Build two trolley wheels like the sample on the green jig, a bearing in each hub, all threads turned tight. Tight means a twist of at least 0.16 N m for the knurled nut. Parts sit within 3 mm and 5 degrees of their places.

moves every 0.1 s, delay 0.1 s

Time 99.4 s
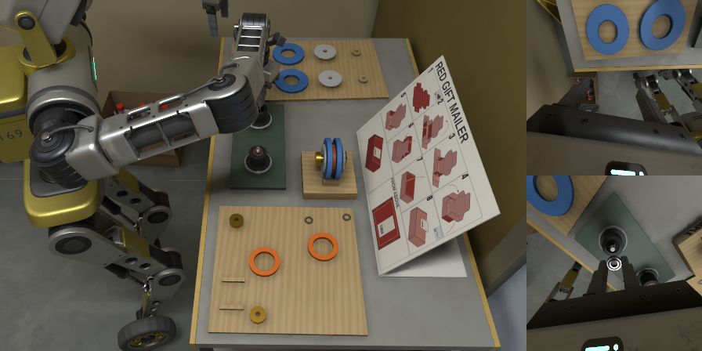C554 R497704454500600500587500450025e487637383 L470698526500600500474500404083e400640545

R505506508
R505508509
R503508506
R501508502500499500500
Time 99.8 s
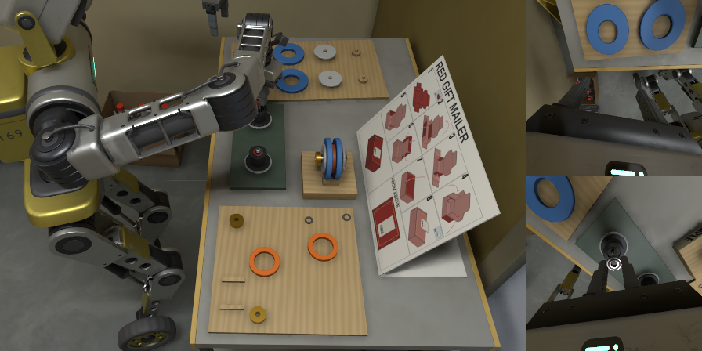C554 R499706457500600500587500450025e487639387 L470698527500600500474500404083e400640545

R500508500500492500500e500502501
R500507500500486500500e500502501
R500506500500484500500e500502500
R500507500500486500500
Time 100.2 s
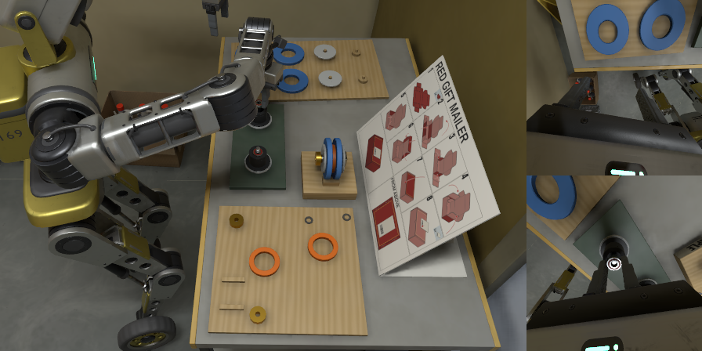C554 R499709457500600500591500459025e487640388 L470698526500600500474500404083e400640545

R500507500500492500500
R500506499500497500510
R500506499500499500507
hold
